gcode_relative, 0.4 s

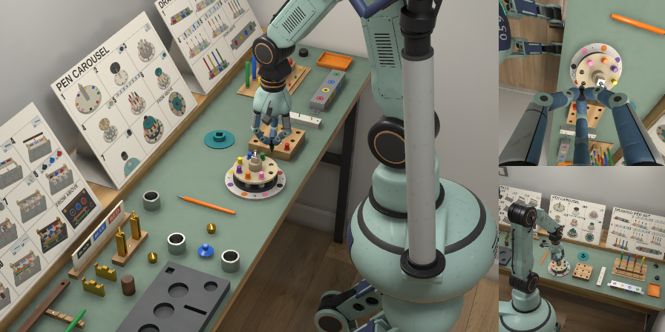R 276 -110 146, 0 -1 -100, 90 -43 0, 7, tips 0 -12 146, 10 6 146, -9 5 146. Base. Camera -34 1311 1187, 20 -77 -61, -97 -25 0

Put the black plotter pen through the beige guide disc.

G91 G1 X0.0 Y3.5 Z-47.2 A0.0 B0.0 C0.6 S0.0
